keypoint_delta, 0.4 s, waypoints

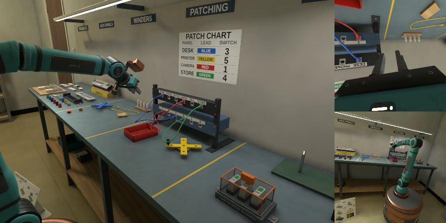R -173 253 1126, 36 66 66, -89 3 46, 29. Base. Camera 1284, 0 31 95, 100 0 0

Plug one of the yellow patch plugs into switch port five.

R467533603419507538408508491 B500500500
